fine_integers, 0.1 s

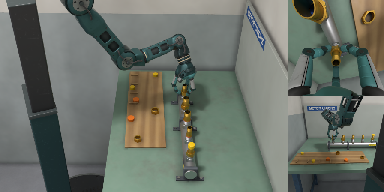R 537 -29 929, 0 0 -100, -28 96 0, 30, tips 0 -24 152, 20 12 152, -20 12 152. Base. Camera -158 -1288 1960, 29 75 -60, 93 -36 0
53701,-2935,92900,4399,-31086,-46,3018,0,-2383,15225,2002,1156,15215,-2012,1162,15207,0,0,0

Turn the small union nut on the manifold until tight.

53634,-3013,92918,11724,-29114,-18,3627,0,-2794,15214,2125,1211,15175,-2236,1296,15179,18,-1,-1
